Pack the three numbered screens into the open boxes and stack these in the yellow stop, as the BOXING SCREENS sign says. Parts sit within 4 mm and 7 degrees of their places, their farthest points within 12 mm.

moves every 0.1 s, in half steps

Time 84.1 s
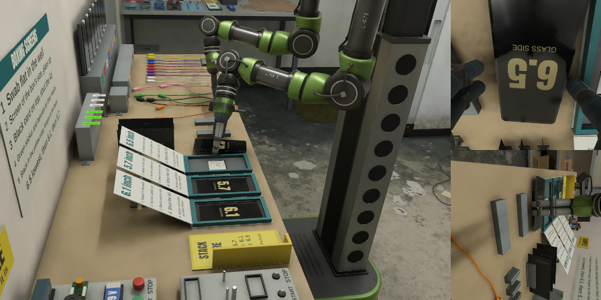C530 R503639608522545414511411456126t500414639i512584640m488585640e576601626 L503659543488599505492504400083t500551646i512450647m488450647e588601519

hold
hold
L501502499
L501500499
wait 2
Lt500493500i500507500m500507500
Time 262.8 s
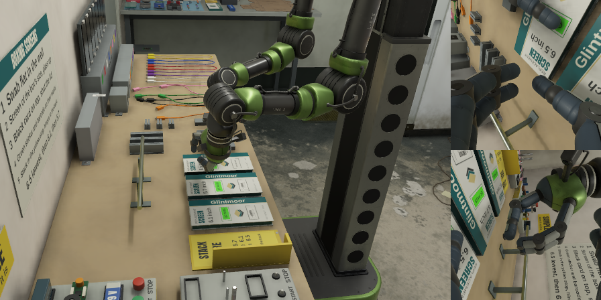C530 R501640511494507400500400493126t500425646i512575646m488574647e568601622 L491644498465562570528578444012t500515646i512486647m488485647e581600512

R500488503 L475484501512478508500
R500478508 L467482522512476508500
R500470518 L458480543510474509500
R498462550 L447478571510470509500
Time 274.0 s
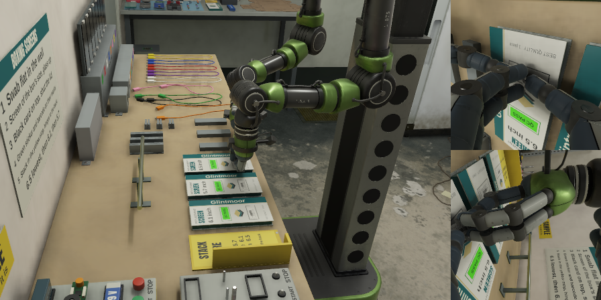C530 R517640520493507400499400493126t500426646i512575646m488574647e580600634 L518657513491581558511559420000t500507645i512493647m488492647e603600522

Rt500496498 L500496508t500502500i500498500m500498500
Lt500503500i500497500m500497500
Rt500495498 Lt500504500i500495500m500495500
L501498501t500504500
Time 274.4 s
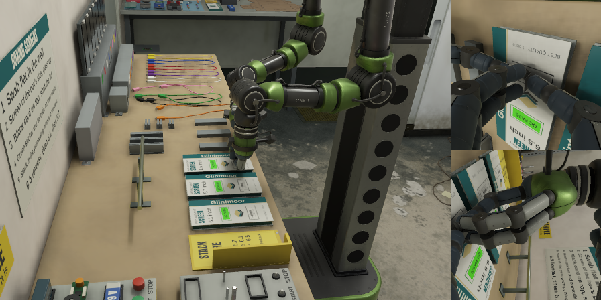C530 R517640520494507400499400493126t500426646i512575646m488574647e580600634 L518656514491581558511559420003t500510645i512490647m488490647e603600522

Lm500498500
Rt500495498 Lt500503500
hold
Rt500494498 Lt500503501
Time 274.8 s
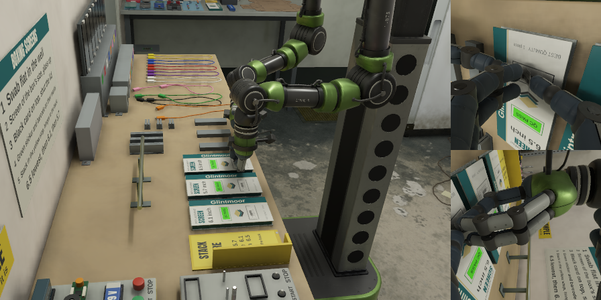C530 R517640520493507400499400493126t500426646i512575646m488574647e580600634 L518656514491581558511559420007t500512645i512488647m488488647e603600522

hold
Rt500494497
L501498501
L500494503t500503501
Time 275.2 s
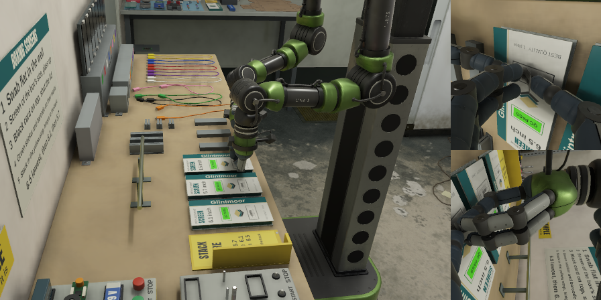C530 R517640520493507400499400493126t500426646i512575646m488574647e580600634 L518656514491581558511559420007t500512645i512488647m488488647e603600522

L502492504
Rt500493497 L502490504
L501492501
L500492500
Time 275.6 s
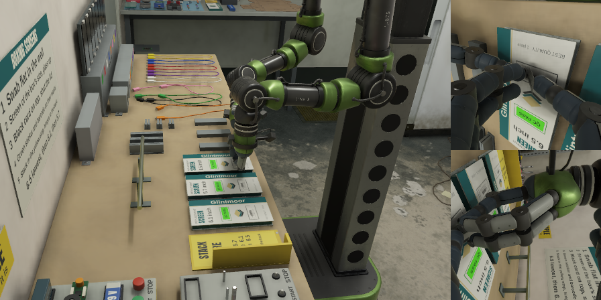C530 R517640520494507400499400493126t500425646i512575646m488574647e580600634 L518655514491581558511559420010t500515646i512488647m488488647e603600522

Rt500493496 L501494499t500499500
Lt500498500
hold
L501496499t500497499
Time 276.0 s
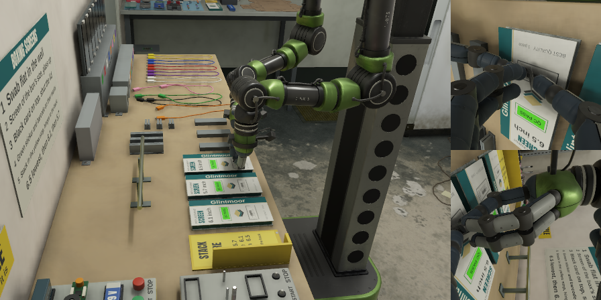C530 R517640520494507400499400494126t500425645i512575646m488574647e580600634 L518654514491581558511559420010t500515646i512488647m488488647e603600522

Lt500497499
hold
Lt500497499
Rt500493497 L501498499t500499499i500499500
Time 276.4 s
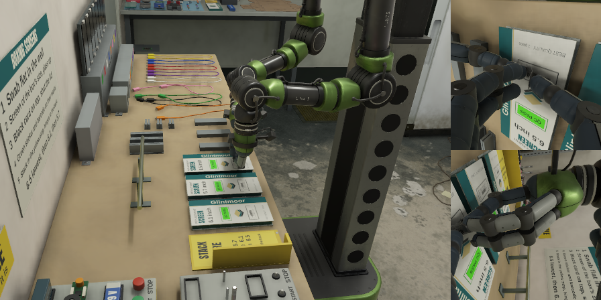C530 R517640520494506400499400494126t500425645i512575646m488574647e580600634 L518654514491581558511559420007t500512645i512488647m488488647e603600522

Lt500501500
hold
hold
Rt500493497
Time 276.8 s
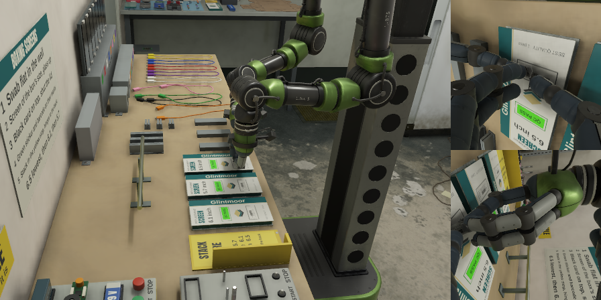C530 R517640520493506400500400494126t500425645i512575646m488574647e580600634 L518654514491581558511559420008t500513645i512487647m488488647e603600522

hold
L503498500
L501496499
L503496494
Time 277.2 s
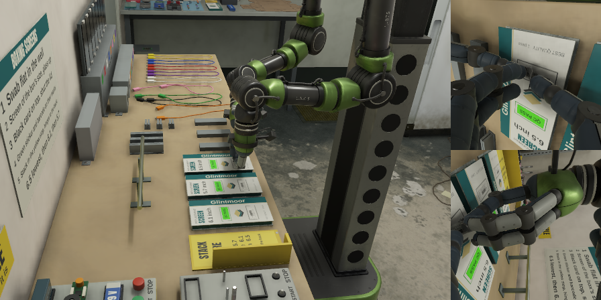C530 R517640520493507400499400493126t500425646i512575646m488574647e580600634 L518654514491581558511559420008t500513645i512487647m488488647e603600522

L502494491
L503494484
L503494479
L506494473
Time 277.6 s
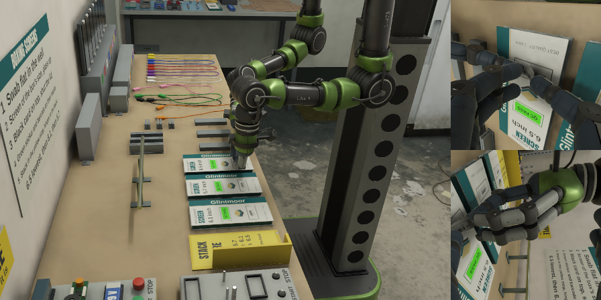C530 R517640520493507400500400493126t500425646i512575646m488574647e580600634 L518653512491581558511559420008t500513645i512487647m488488647e603600522

L506494473
L505496480
hold
hold
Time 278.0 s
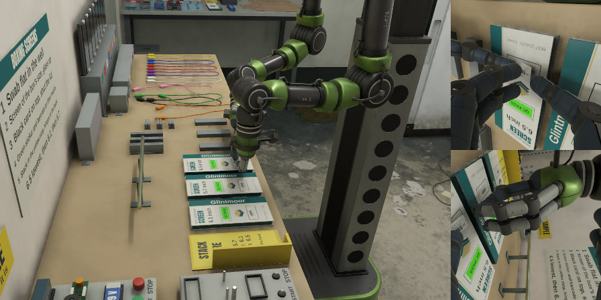C530 R517640520493507400500400493126t500425646i512575646m488574647e580600634 L519653508491581558511559420008t500513645i512487647m488488647e602600522

L500498500
Rt500492496
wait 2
R501500501 L499498499500498500500t500505500i500496500m500495500
R503496500 L497496497501496501500t500514500i500487500m500487500
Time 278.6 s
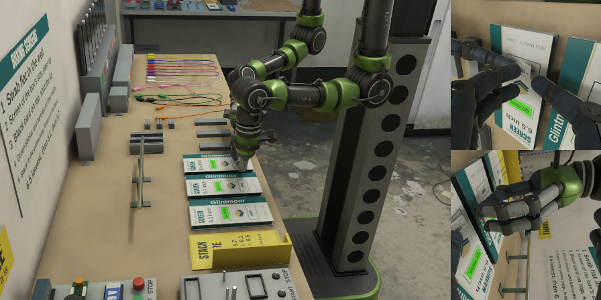C530 R517640520493507400499400494126t500425645i512575646m488574647e580600634 L518652508490581558511559420013t500516645i512485647m488485647e602600522

R503490497 L491492495506492503500t500521500i500480500m500479500
R503484497 L487490491510488504500t500525500i500475500m500475500
R505480491t500495498 L484486488514484505500t500526500i500473500m500473500
R505478486t500498499 L482486487514482505500t500526500i500473499m500473500
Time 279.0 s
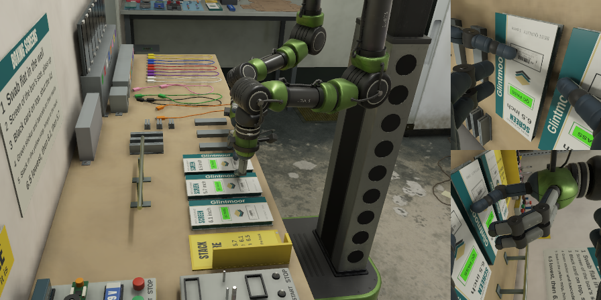C530 R517638519494507400499400493126t500418642i512575646m488574647e580600634 L516651506485577561515563424070t500543646i512456648m488456647e600600522

R506482473t500504502 L482484487514480505500i500482499
R505492467t500506503 L482488487514480505500t500518499
R504506471t500505502 L481488485514480505500t500517498
R502516483t500503501 L479490487517482505500t500516497
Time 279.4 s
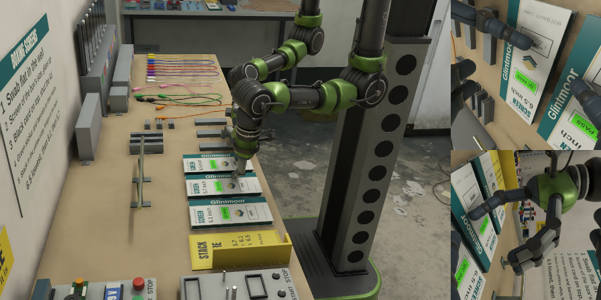C530 R518637515494507400500400493126t500424645i512575646m488574647e578601632 L513648504476572565521569431096t500556646i512443647m488442647e598600522

R501520493t500502501 L479490487517482505500t500514497
R501520499 L479490487516482506500t500512497
R501514499 L479488487516480506500
R503506500 L479488487516480506500
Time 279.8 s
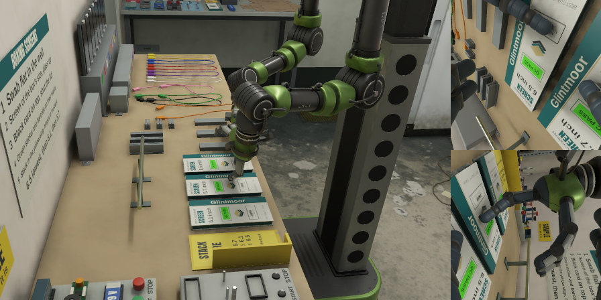C530 R518640514494507400499400493126t500425646i512575646m488574647e578601632 L509646502467566568526575440105t500565644i512443647m488442647e596601521

R500492500 L481488488514482505500t500505499
R500480503 L482488490513484504500t500502500
R500468518 L486488495506488503500t500499500
R499460537 L487492502497492500500t500494501
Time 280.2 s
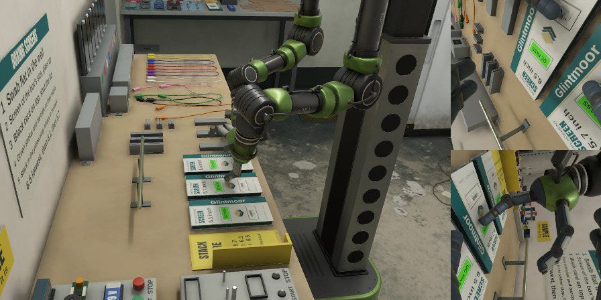C530 R517638515494507400499400493126t500425646i512575646m488574647e578601632 L506644500461561569529579446108t500568644i512443647m488442647e594601520

R498458571503502500500 L489496512487498496500t500492502
R499464603508504500500 L493500520477504493500
R504480627518508498500 L496504526467510489500
R510494638525512496500 L497506530461516487500
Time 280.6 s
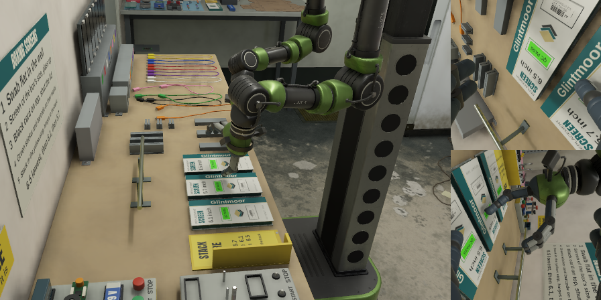C530 R517632528492511401499401489126t500425646i512575646m488574647e586599638 L505644502463569563531572439101t500560646i512442647m488442647e595601520

R516506644529514494500 L498508533457518485500t500499500
R519512643529516494500 L496510534457518485500
R519516643532516494500 L498510536455518487500
R519516643532516494500 L498510536454518486500
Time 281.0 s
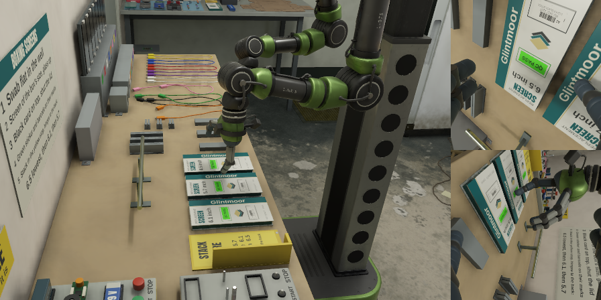C530 R518634551485527405495404473126t500425646i512575646m488574647e600596643 L504646507476585547530553421100t500559646i512442647m488442647e595601519

R518516639532516494500 L498510536455520484500
R517514631529516494500 L498510536455520484500
R513512606524514494500 L496510534457520485500
R511508577517510496500 L499512534457518485500
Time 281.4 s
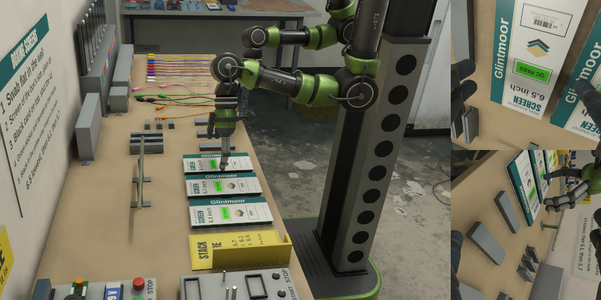C530 R520637574478544413488410458126t500425646i512575646m488574647e613591639 L504649513489596524523526406100t500559646i512442647m488442647e592601518

R505506545 L499512534457518485500
R504504522506502500500 L498512533460516485500
L499508526467514489500
L498506520477510493500
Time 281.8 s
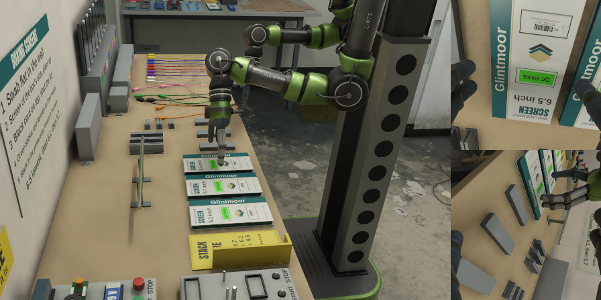C530 R521637578476547415487412455126t500425646i512575646m488574647e616590636 L503650517498600503516504401100t500559646i512442647m488442647e587601518

L501502511487506496500
L502502504494502497500
hold
hold
hold
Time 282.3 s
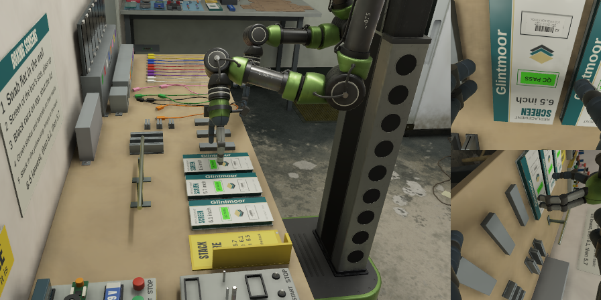C530 R521637578476547415487412455126t500425646i512575646m488574647e616590637 L503651518500600499515499401100t500559646i512442647m488442647e585601519

hold
L503512500
L503524500
L503538500
L501540499
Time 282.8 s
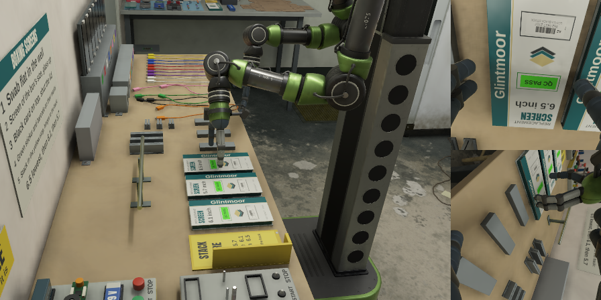C530 R521637578476547415487412455126t500425646i512575646m488574647e616590637 L504653518500600499515500401100t500559646i512442647m488442647e586601519

L501536501
L501526501
L502516504
L500508506
